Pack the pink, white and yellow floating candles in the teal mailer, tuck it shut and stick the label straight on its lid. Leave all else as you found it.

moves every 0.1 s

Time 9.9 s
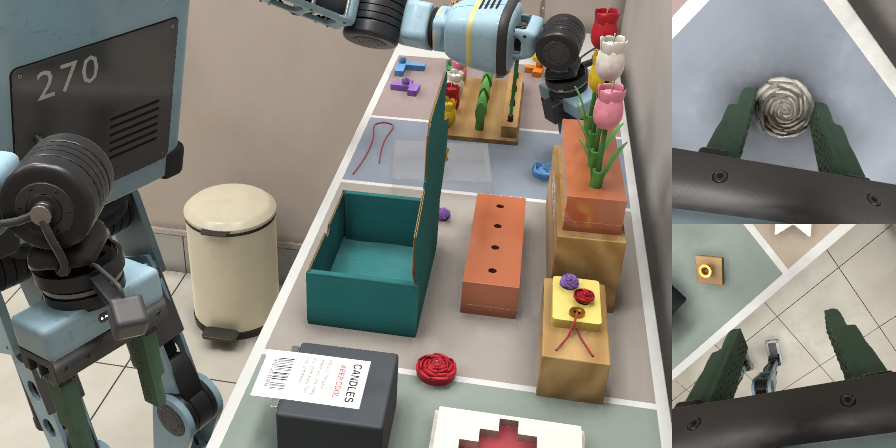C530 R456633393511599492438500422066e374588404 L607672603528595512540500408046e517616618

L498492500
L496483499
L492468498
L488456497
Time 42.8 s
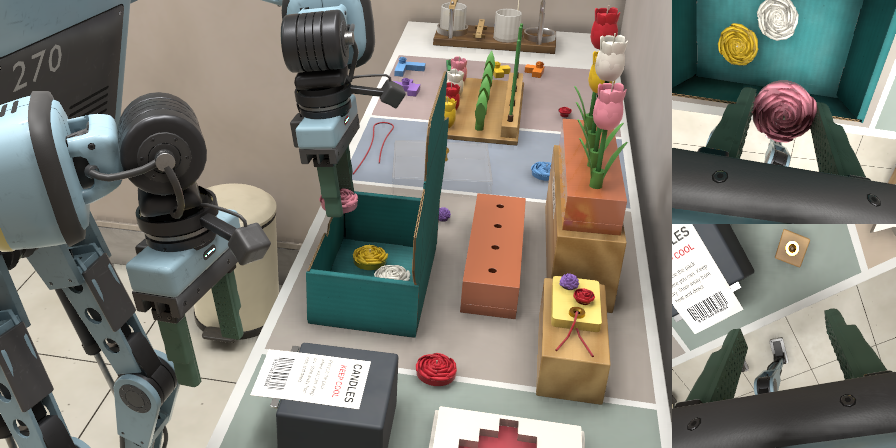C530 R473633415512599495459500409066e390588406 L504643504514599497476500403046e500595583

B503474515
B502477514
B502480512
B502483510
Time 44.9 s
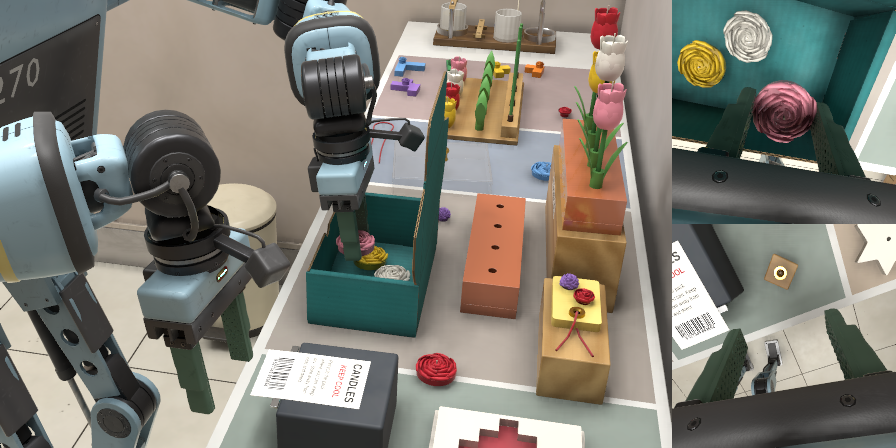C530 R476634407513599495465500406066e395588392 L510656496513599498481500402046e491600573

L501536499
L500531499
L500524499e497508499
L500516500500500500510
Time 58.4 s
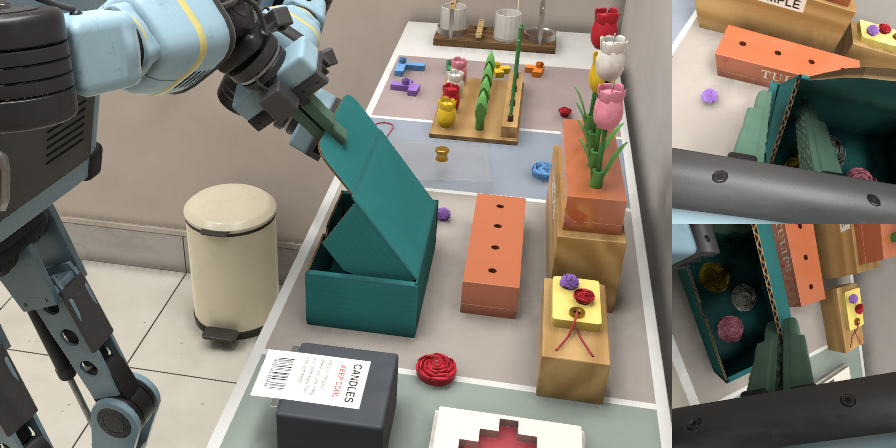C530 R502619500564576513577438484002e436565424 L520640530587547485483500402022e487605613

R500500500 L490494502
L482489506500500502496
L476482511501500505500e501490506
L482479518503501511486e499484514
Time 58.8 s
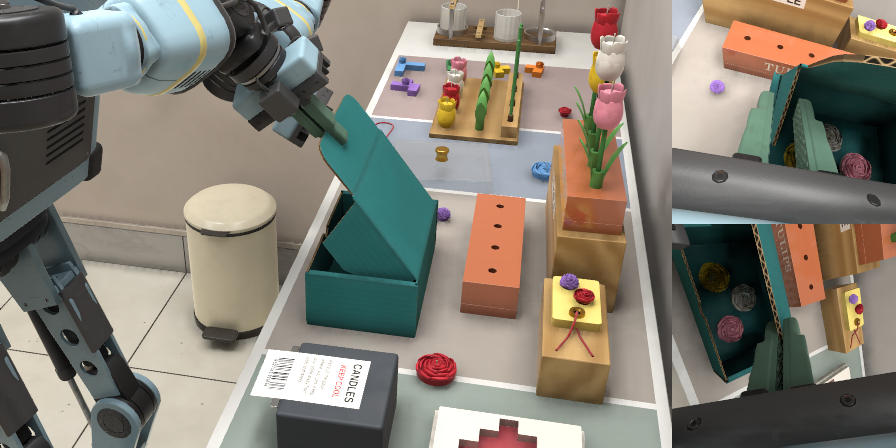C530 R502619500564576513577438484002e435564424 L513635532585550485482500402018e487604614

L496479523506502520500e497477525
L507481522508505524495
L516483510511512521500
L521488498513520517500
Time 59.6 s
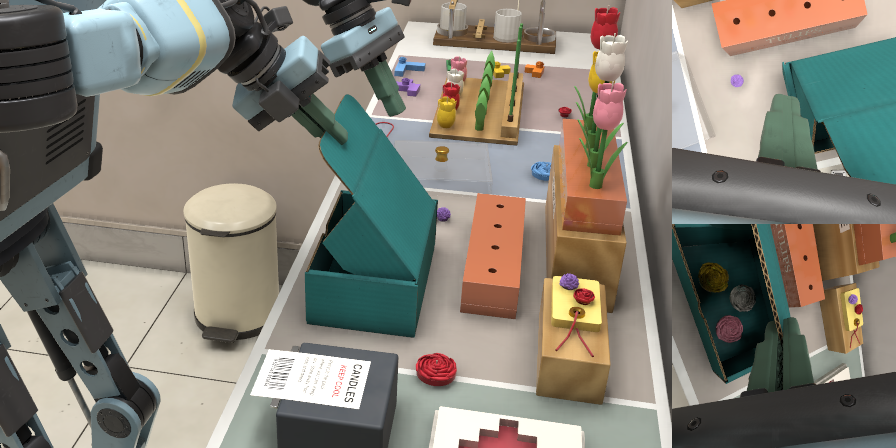C530 R502618500564576513577438484002e435564424 L525624535542589480438511422000e489586620

L519498478513527510500
L514504472513526509500
R500500500 L507510464512526509500
L501515457512525509500
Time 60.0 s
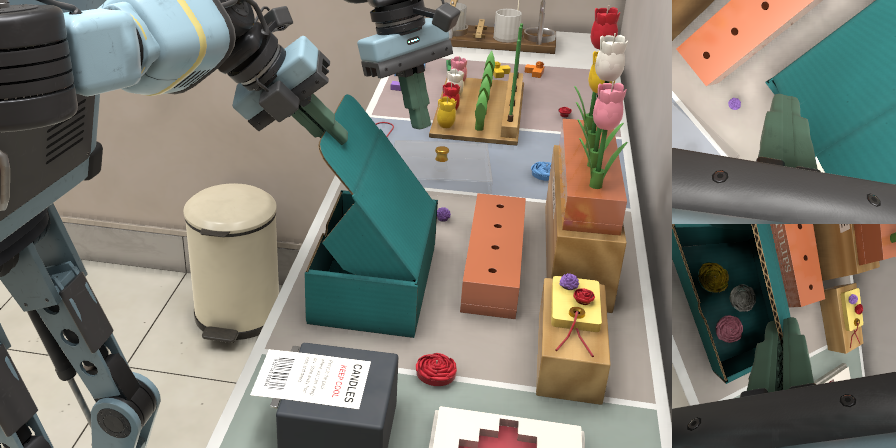C530 R502618500564576513577438484002e435564424 L531625523520597484412511455000e495584602

L496518454511522508500
L494520454510521507500e499498437
L494520456509520507500e494498437
L494519463508516506500
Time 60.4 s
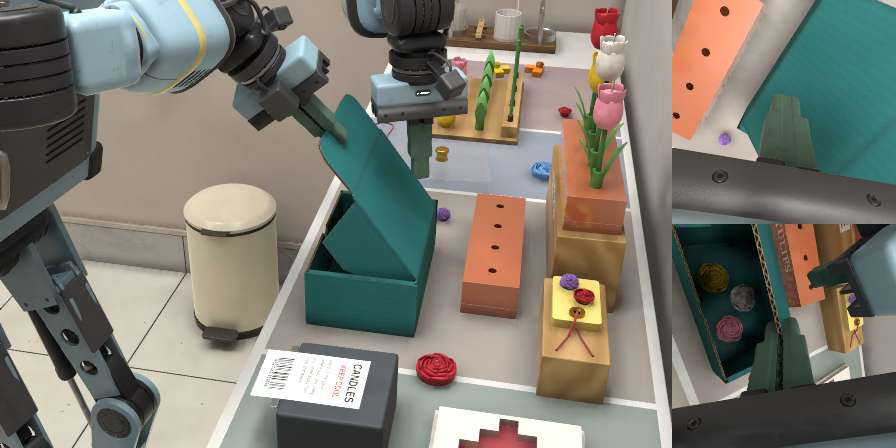C530 R502618500564576513577438484002e435564424 L529633503504600495401503487000e495583574

L494522477505510504500
L495520490502505501500
L495518499
R499501501499500497500 L496514501
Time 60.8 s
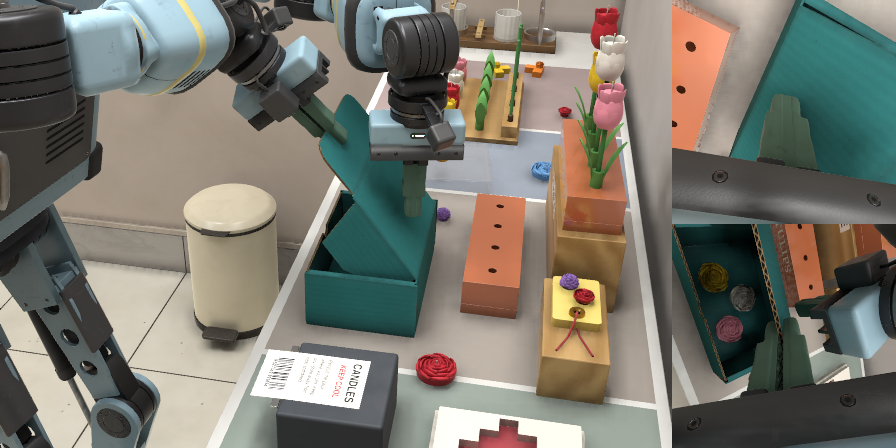C530 R502618500564576513577438484002e435564424 L527642496500600500400500497000e492587565

R497503501498500490500 L498507501
R495506501497500484500
R494507501496500481500e502514499
R495507500496500481500e503516501
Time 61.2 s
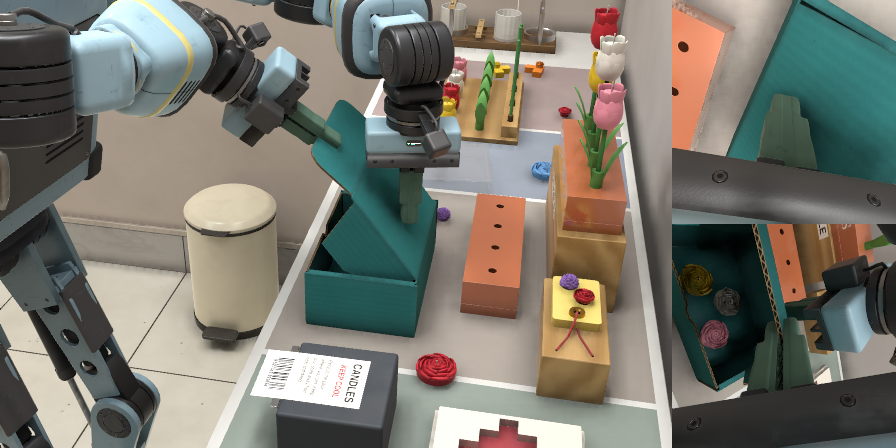C530 R500620500578562510562423487002e436569423 L526643497500600500400500497000e492588565

R496506500496500480500e503520502
R497506500496500480500
R497507501496500480500
R497508501496500480500
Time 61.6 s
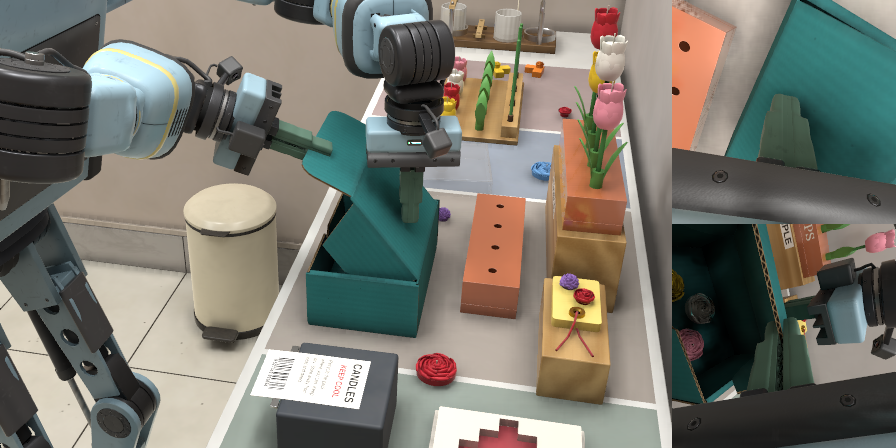C530 R498623501592538507538408492002e437578425 L526643497500600500400500497000e492588565

R498507501496501480500
R499507500496501480500e505521511
R500507500496500480500
R500507500496500481500
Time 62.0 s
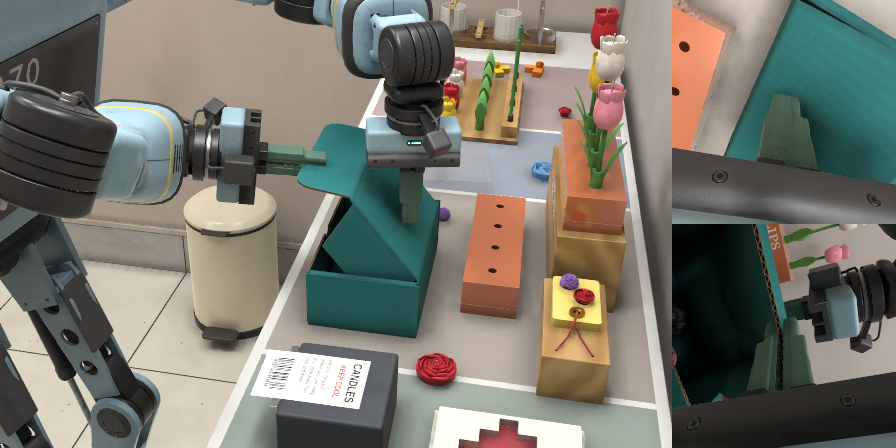C530 R498627501599510506510401498002e439588429 L526643497500600500400500497000e492588565

R500508500496500481500
R500508500496500481500e498530508
R501507500496500481500e492537504
R501507499496501481500e488540503
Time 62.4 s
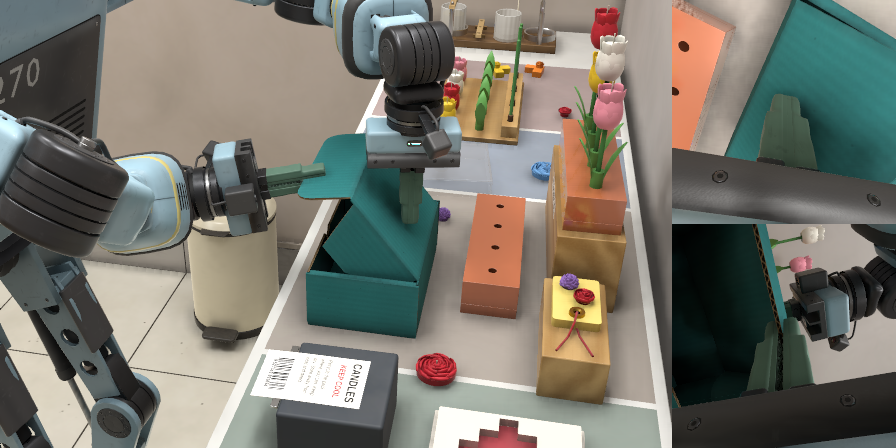C530 R498630501598482506482402504002e438601432 L526643497500600500400500497000e492588565

R502507499496501481500e487537505
R501507499497500484500e492527507
R501504499498500491500
hold
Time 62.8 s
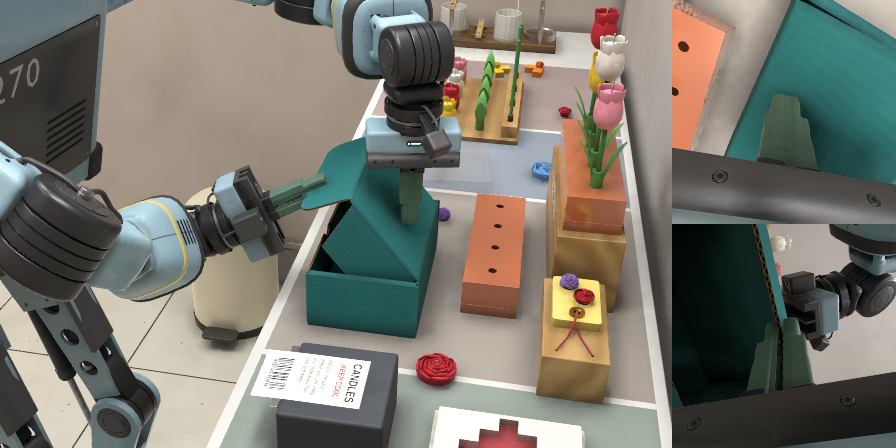C530 R498633501592461508461408508002e434612434 L526644497500600500400500497000e492588565

hold
hold
R500500500
R501501500501500500508
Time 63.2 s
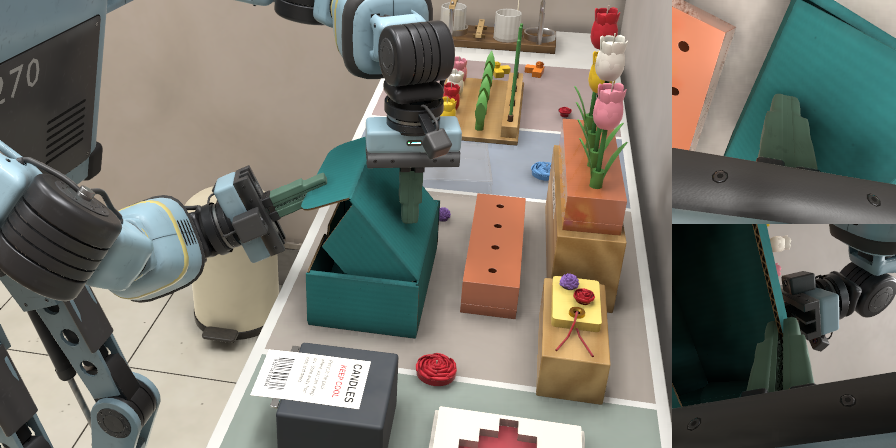C530 R499633501592461508461408509002e434612434 L526643497500600500400500497000e492588565

R503505499501500503500 L498501500
R505509499502500506500 L497502500
R506513498502501509508
R507514498502500510508 L498502500
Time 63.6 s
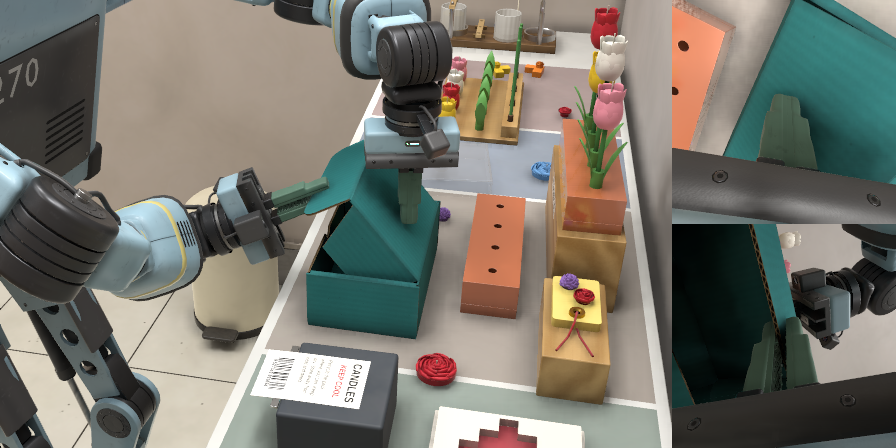C530 R499635501594467507466406507007e434612434 L526644497501600500400501496000e492588566

R509515498502500511508
R510516497502500512508 L498502500
R510515497503500512508
R511514497503500513508
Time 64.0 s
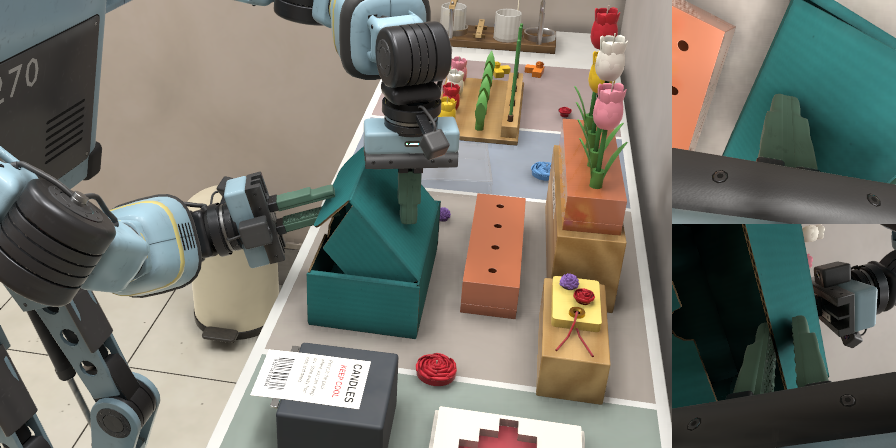C530 R502639500597477506477403505017e433613433 L526644497501600500400501496000e492588566

R511513497503500513508e501493496
R510511497502499511508 L497502500
R507508498502499508508 L497502500
R505505499501500505508
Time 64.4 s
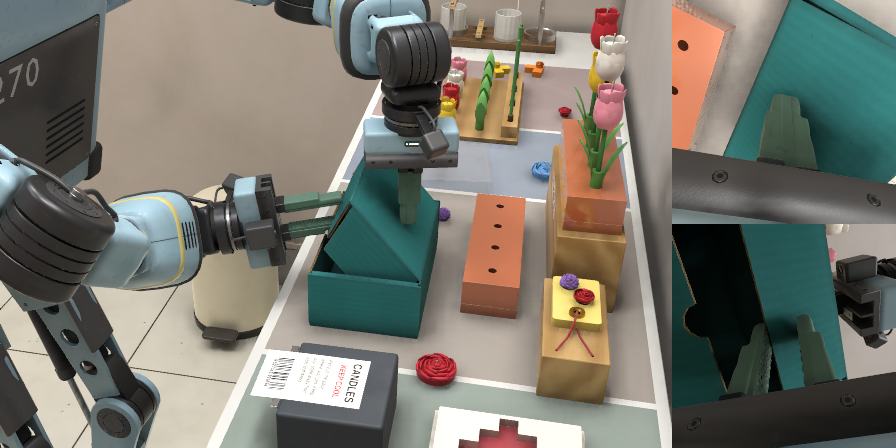C530 R504642500599486506486401503023e434611432 L526644497501600500400501496000e492588566

R504503499501500503508
hold
R503501499501500502508
hold
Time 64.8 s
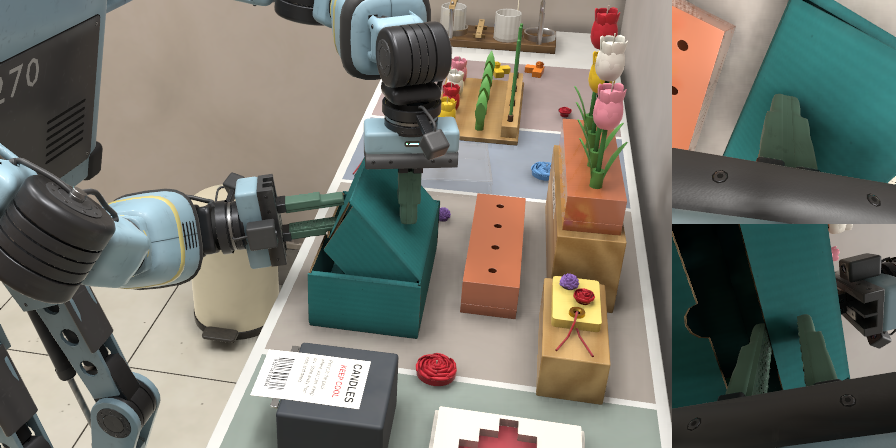C530 R504642500599488506487401502024e434611432 L526644497501600500400501496000e492588566

R502501499500500501500
hold
R502501499500500501510
R502503499501500506507
R500504500503500514500
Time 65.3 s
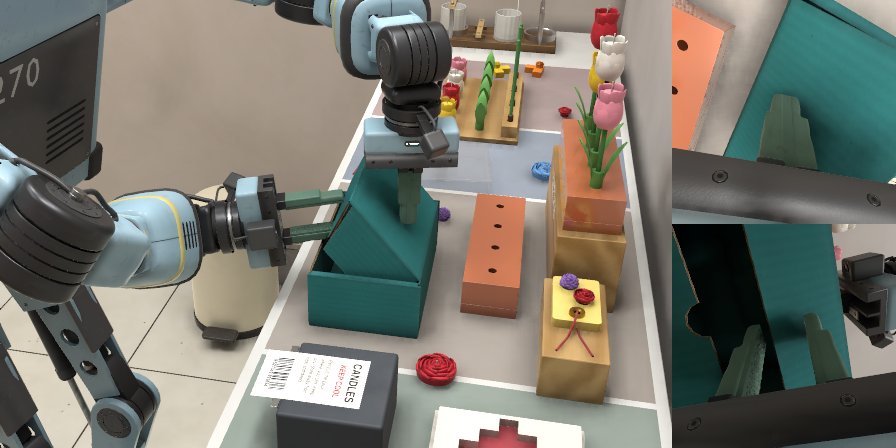C530 R504643499599490506490401502031e433610431 L526644497501600500400501496000e492588566

R498505501504500518500e500487491
R496505501504500520500e501485491 L498502500
R497504501504500520500e501484491 L498502499
R497504501505499520500e501484491
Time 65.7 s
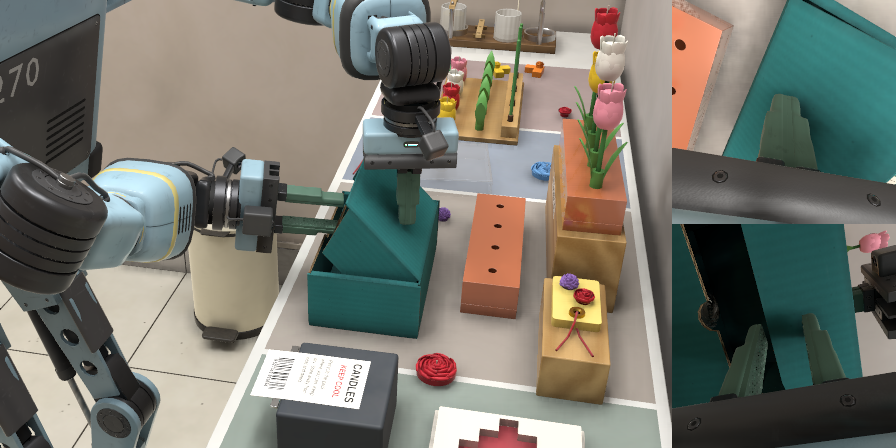C530 R502644500598517505518402497031e434605428 L525644497500600500400500496000e492588566

R497503501505499520500e502483492 L498502499
R496503501504500520503
R496502501504500520500 L498502500
R496501501504500520500
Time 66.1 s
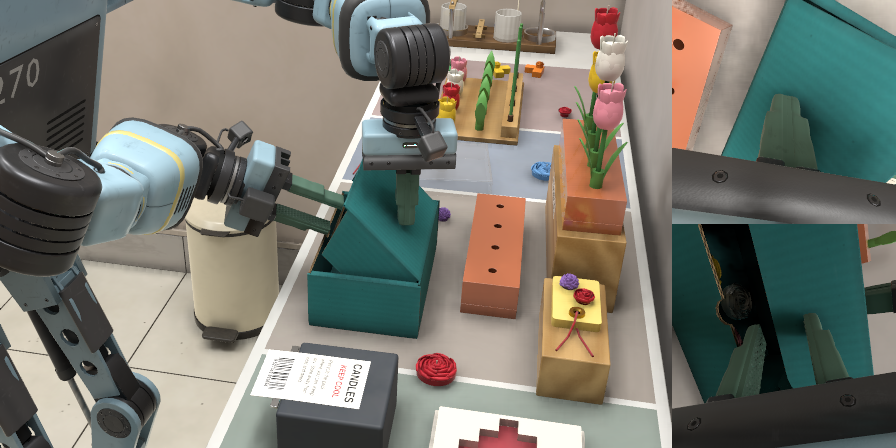C530 R500645500589544508545411491034e434598425 L525644497501600500400501497000e493589566

R496501501505500520500e503478497 L497503500
R496502501505500520512
R495505501503500516500 L497503500
R492510502502499510513 L496506500
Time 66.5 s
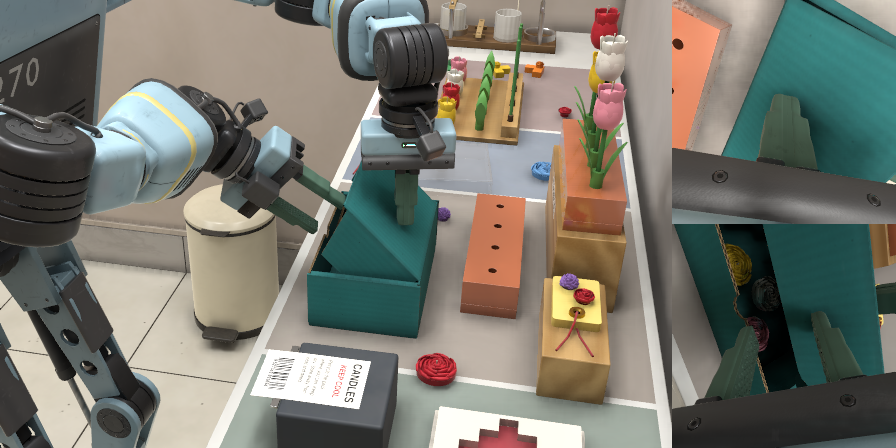C530 R498646501575566510567427486046e435590424 L525644497501600500400501497000e492589567

R491514502502499507500 L496506500
R491514502502500506500 L495507500
R493513502501500504500 L496506500
R496511502500500502500 L497505499
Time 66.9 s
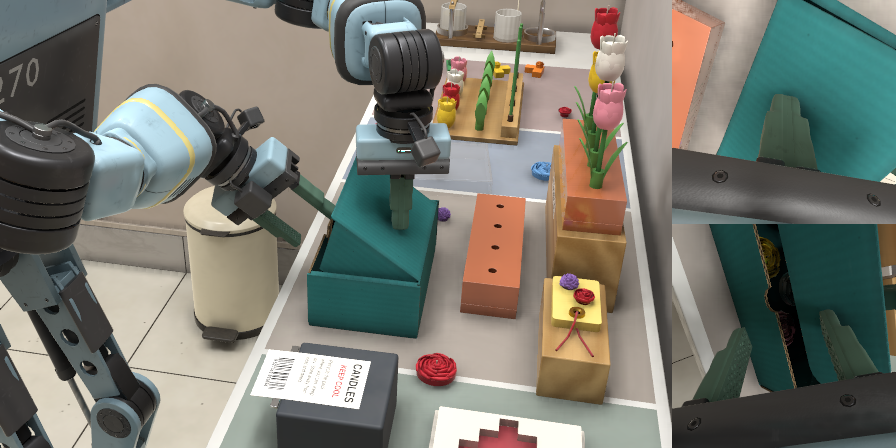C530 R494651502569571512572432485058e435592423 L523646497500600500400500497000e492590567

R498510501 L498505499
R498510501500500501503 L498505499
R498510501 L498505500
R499510500 L498505500
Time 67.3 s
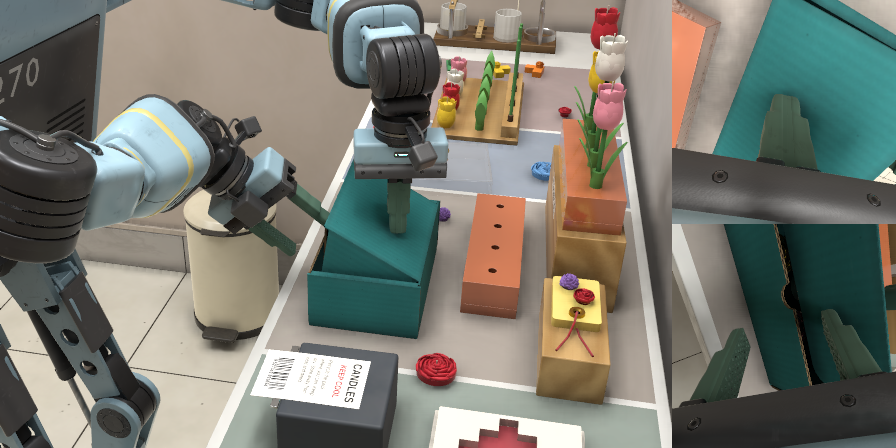C530 R492655502569572512573433484061e435595424 L522648497500600500400500497000e492591568

R500508500 L498504500
hold
hold
R494498501e501496500
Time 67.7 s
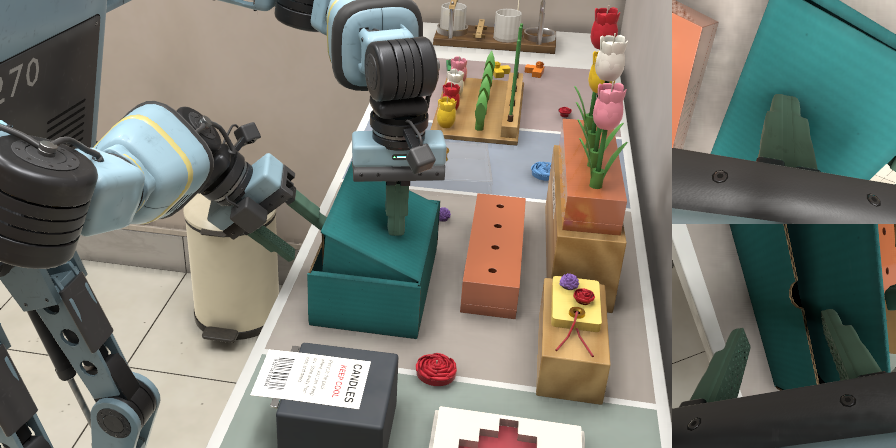C530 R492656502569572512573433485061e434596424 L522648497500600500400500497000e492591568

R487494503
R480488502500500499500 L499503500
R475487496499500498493 L498506500
R478489477497502496500 L497508500
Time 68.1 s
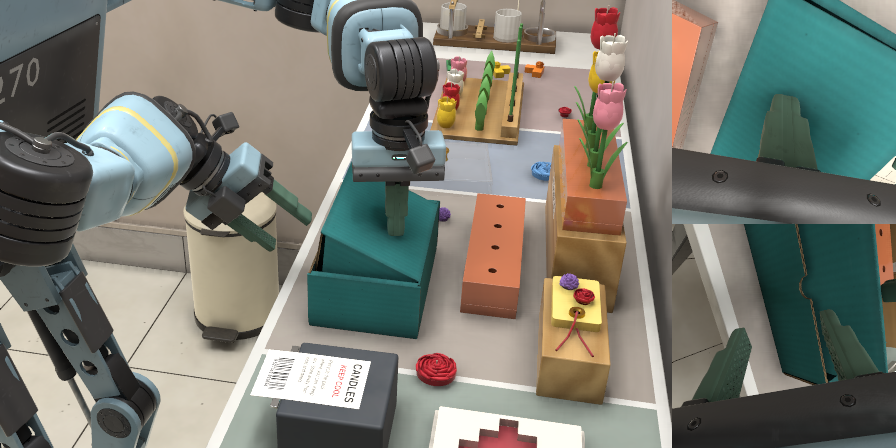C530 R484652502570571512572432485054e433594422 L522649497500600500400500497000e492591568

R486493458496504494494e478494471 L497510500
R491495445495505492500e470492464 L498510500
R493496440494505490495e463494463 L498509500
R494496437493505490500e458495464 L499508499
